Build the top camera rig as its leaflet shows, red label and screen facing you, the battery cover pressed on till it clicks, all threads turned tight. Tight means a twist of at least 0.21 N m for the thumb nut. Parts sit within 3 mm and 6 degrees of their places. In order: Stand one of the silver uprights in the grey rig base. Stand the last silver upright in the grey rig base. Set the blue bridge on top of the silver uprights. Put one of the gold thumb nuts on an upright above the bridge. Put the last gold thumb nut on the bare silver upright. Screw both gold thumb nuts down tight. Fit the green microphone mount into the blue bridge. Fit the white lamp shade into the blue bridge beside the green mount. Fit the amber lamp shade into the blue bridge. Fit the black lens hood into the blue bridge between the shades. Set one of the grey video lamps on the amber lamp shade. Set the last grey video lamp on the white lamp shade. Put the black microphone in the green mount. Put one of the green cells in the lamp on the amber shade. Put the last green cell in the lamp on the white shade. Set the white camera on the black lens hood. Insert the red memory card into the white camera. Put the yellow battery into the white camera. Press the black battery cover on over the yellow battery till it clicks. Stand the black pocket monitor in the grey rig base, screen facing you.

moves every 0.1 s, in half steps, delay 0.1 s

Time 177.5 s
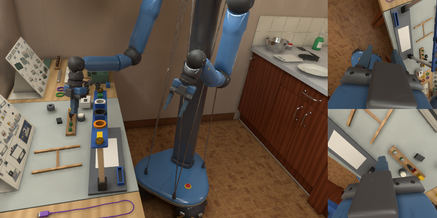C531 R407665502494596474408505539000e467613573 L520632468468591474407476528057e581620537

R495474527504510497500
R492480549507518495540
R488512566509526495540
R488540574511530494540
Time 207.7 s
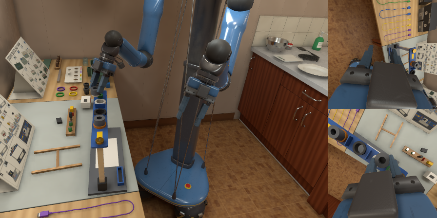C531 R439627490473587459417500555038e484617577 L528605413469588465405471513051e568602493

R509516495
hold
R500500502
hold
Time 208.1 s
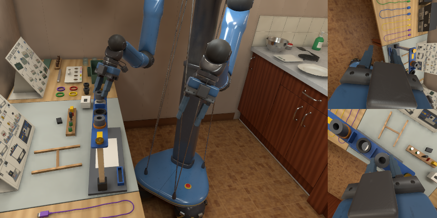C531 R441630489473587459416500554038e484618578 L528605413469588465405471513051e568602493

hold
hold
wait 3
R502502500
R502508498
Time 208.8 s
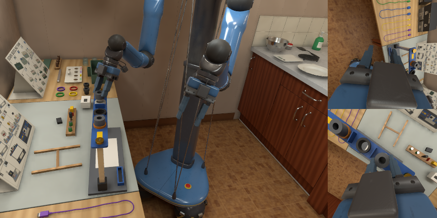C531 R441630489473587459416500554038e484618578 L528605413469588465405471513051e568602493

R502510500
R500512500
R500516500
R500518502
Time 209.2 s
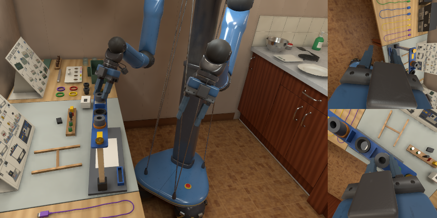C531 R442633489473587459416500554038e485618579 L528605413469588465405471513051e568602493

R500512502
hold
hold
R500502500500500500500
R500502500500500500513
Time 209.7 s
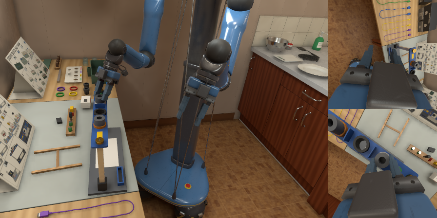C531 R442634489473587458416500554038e485618580 L528605413469588465405471513051e568602493

hold
hold
hold
hold
hold
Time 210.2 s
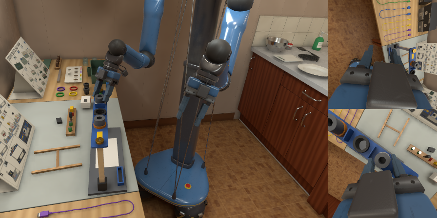C531 R442635489473587458416500554051e485618580 L528605413469588465405471513051e568603493

hold
hold
R500466500
R494436503500500500484
R470436518
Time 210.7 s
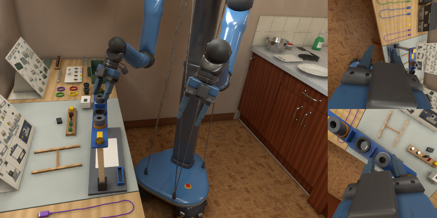C531 R441628489473587458416500554051e484617577 L528605413469588465405471513051e568602493

R442460538502502500500
R426494552502504500500
R419524559500504502500
R421542563500506500500
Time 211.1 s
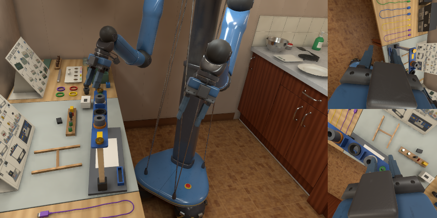C531 R426625499472587459417500556035e480617579 L528605413468588465405471513051e568602493

R430548566500506500500
R438554567500506500500
R444562562500508500500
R448574549500510500500
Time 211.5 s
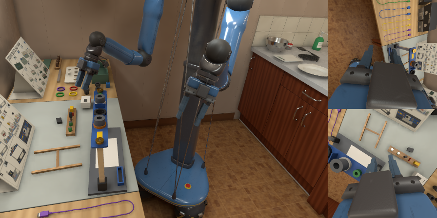C531 R412637513471587460420501560035e482619587 L528605413468588465405471513051e568602493

R450586537500510500500
R448586535500510500500
R445582539500508502500
R445578545500508502500
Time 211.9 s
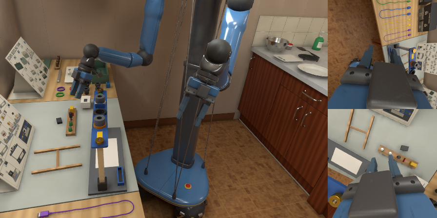C531 R400656522469587462424501565035e482619590 L528605413469588465405471513051e568602493

R452574549500510502500
R461568543500508502500
R472562536498506502500
R483548522498504502500
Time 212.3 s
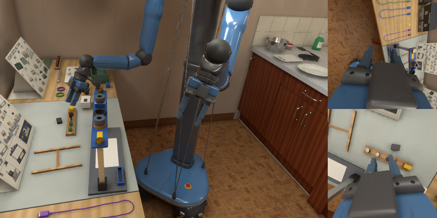C531 R391671531466587463428501569035e481619591 L528605413469588465405471513051e568602493

R492536513
R497520504
hold
hold
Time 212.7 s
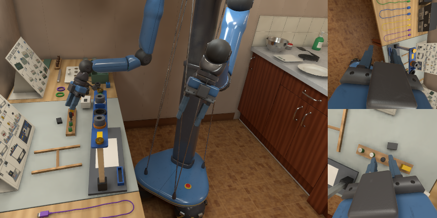C531 R390677533465587464428501570035e481619591 L528605413469588465405471513051e568602493

hold
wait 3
R502522500500502500500
R502546500
R502550500
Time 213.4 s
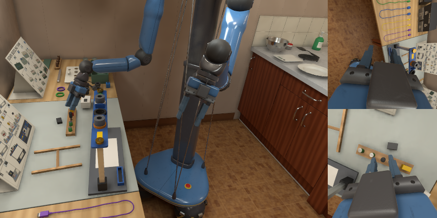C531 R390680532465587464429501570035e481619591 L528605413469588465405471513051e568602493

R500540500
R500522500
hold
R500500500502500502500
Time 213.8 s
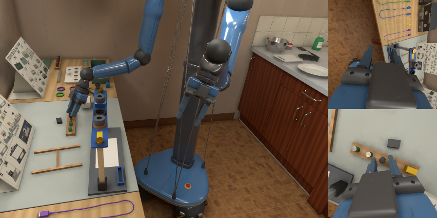C531 R390687532465587464429501570035e480619590 L528605413469588465405471513051e568602493

R500500502502500500465
R500500502500500500500
R500500500
hold
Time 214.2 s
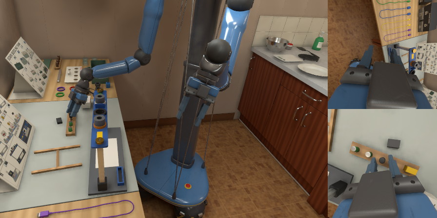C531 R390687532465587465429500570029e480619590 L528605413469588465405471513051e568602493

hold
hold
hold
hold
R500482502 L529498492498498498500
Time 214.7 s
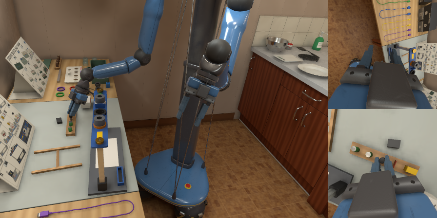C531 R390687532465587465429500570015e480619590 L528605413469588465405471513051e568602493

R500462500 L560498484494494497500
R502450498 L581508483491494495500
R507442493 L591520484491494495500
R519426479500496500500 L595526488491492495500
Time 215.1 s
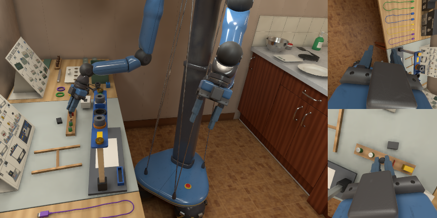C531 R391677532465587465429500570015e481619591 L544607409473587459404475510051e574605495

R532412466500492500500 L594522492491490495500
R543412458502488500500 L588514495490490497500
R552416453502486498500 L580506496488492500500
R558418450500486498500 L563498500490494501500
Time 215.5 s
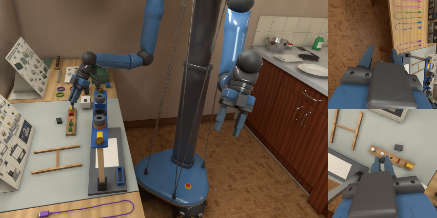C531 R400658523468587463424499564015e483619591 L563611408477584451403477506051e582609500

R560418452500488500500 L542492501492494501500
R556416452500490500500 L522494501
R550414453498490500500
R551414455498492500500
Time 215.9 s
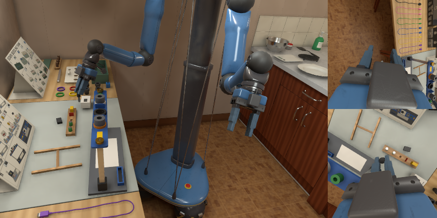C531 R412640513470587460419499558015e483619588 L569610408478582447403477504051e584610502

R557418456
R569426459500496500500
R578438466500494498500
R579456476
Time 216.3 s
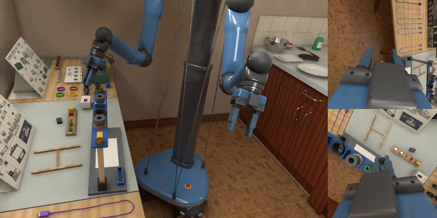C531 R427624505471587459417499555015e482618582 L569610408478582447403477504051e584610502

R573474484
R551498489498498498500
R528516494
R510514499
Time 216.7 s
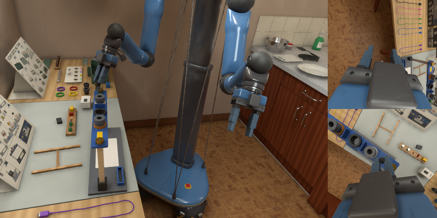C531 R438622502472586458416500555015e485619584 L569610408478582447403477504051e584610502

R502504500500498500500
hold
hold
hold
hold
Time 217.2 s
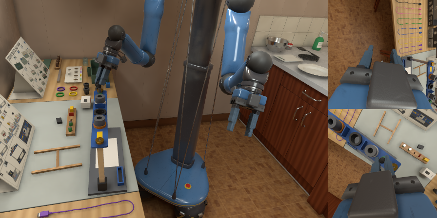C531 R438623502473586458416500554015e485619584 L569610408478582447403477504051e584610502

hold
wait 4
R502504502
R502506502
R500508502
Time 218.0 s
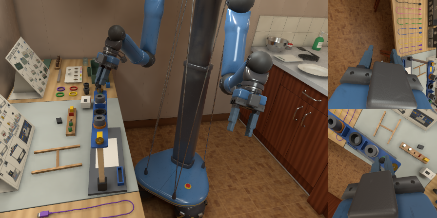C531 R439623502473586458416500554015e486619584 L569610408478582447403477504051e584610502

R500510502500500498500
R500512500
R500512500
hold
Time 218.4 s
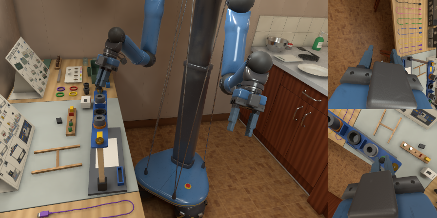C531 R439626502474587458416501554015e486619586 L569610408478582447403477504051e584610502

hold
hold
R500514500
R500528500
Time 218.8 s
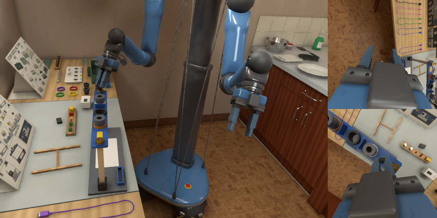C531 R439627502474587458416501554015e487619587 L569610408478582447403477504051e584610502

R500530500
R500522500
R500512502
hold
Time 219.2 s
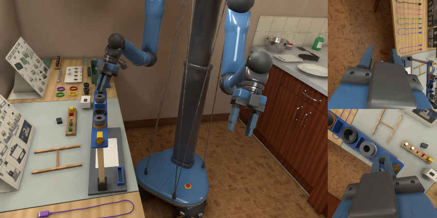C531 R439632502473587457416501554015e488620589 L569610408478582447403477504051e584610502

hold
R500502502502500500510
hold
R500502500
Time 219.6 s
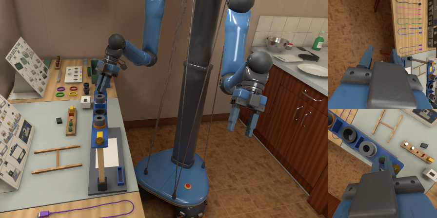C531 R439632502473587458416500554018e488620589 L569610408478582447403477504051e584610502

hold
hold
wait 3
R500466500
R494438501500500500510
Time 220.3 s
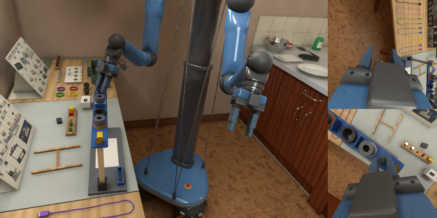C531 R439632503474587458416500554025e487620588 L569610408478582447403477504051e584610502

R468440504504502499500
R441462508510502499500
R421500512514502498500
R411536516514502498500
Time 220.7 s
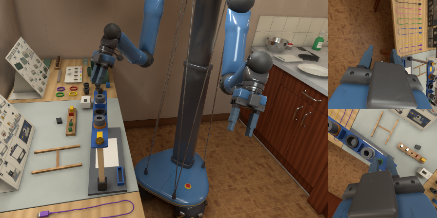C531 R430621503474589462416498554035e480617578 L569610408478582447403477504051e584610502

R414556519514502496500
R422564524513502494500
R431572525513500494500
R439580526515500492500
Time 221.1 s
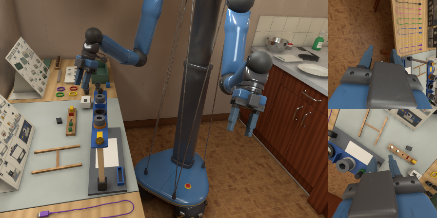C531 R412634508477593472417496555035e473616577 L569610408478582447403477504051e584610502

R449586525517498490500
R459594526517496488500
R471598524519496487500
R481600523520496485500
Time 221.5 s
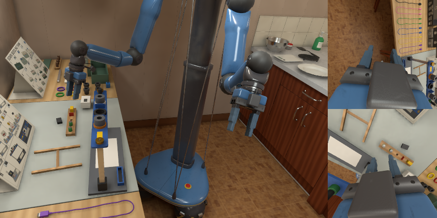C531 R401654513486598484415497553035e467614574 L569610408478582447403477504051e584610502

R481598525520494485500
R477592527518494486500
R477576523513496488500
R478562517507500493500
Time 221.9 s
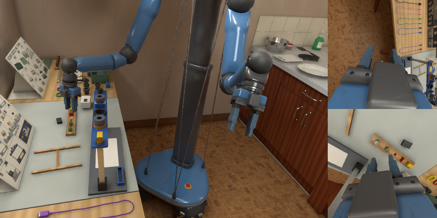C531 R396675519498600498413499549035e458609570 L569610408478582447403477504051e584610502

R485548510
R493534505
R498518502500500500500
hold
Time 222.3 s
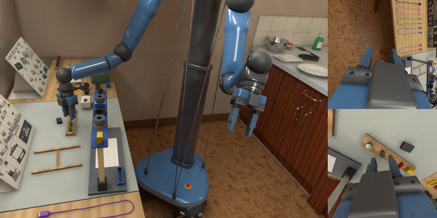C531 R393684521500600500413500549035e455607568 L569610408478582447403477504051e584610502

hold
hold
hold
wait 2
R500518500
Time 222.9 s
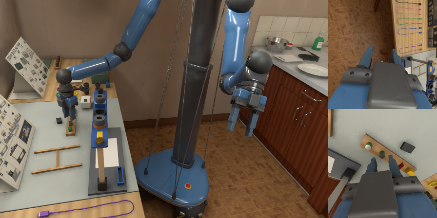C531 R393685521500600500413500549035e455607568 L569610408478582447403477504051e584610502

R500536498
R500538498
R500530498
R500516500
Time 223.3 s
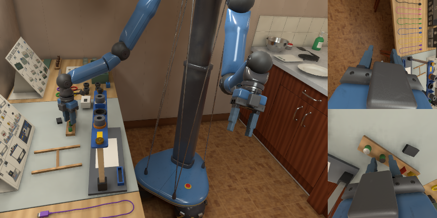C531 R393692520500600500413500549035e452605566 L569610408478582447403477504051e584610502

hold
hold
R500500502500500500464
hold
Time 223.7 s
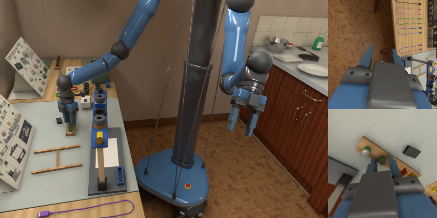C531 R393693520500600500413500549035e452605566 L569610408478582447403477504051e584610502

hold
hold
hold
hold
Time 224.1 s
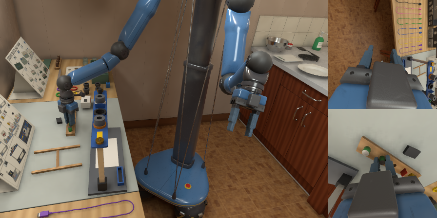C531 R393693520500600500413500549017e452604566 L569610408478582447403477504051e584610502

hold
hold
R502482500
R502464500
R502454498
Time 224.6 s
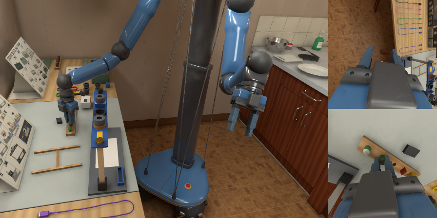C531 R393689520500600500413500549016e454606567 L569610408478582447403477504051e584610502

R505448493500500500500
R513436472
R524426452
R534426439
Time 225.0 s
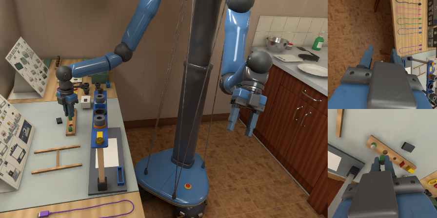C531 R395678516500600500413500549017e456607567 L569610408478582447403477504051e584610502

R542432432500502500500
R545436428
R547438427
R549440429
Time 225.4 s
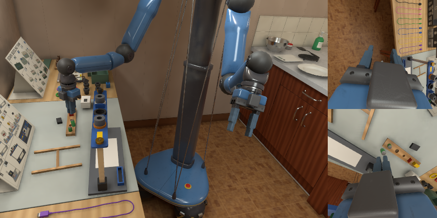C531 R406661499499600500413499550000e459605559 L569610408478582447403477504051e584610502

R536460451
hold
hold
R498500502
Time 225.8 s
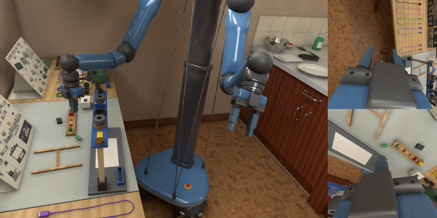C531 R411656493499600500413500550000e460604556 L569610408478582447403477504051e584610502

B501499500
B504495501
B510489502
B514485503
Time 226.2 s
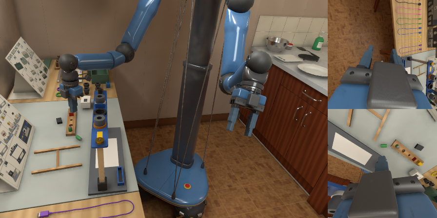C531 R409655492499600500413499550000e457604555 L568610408478582447403476504051e582610502

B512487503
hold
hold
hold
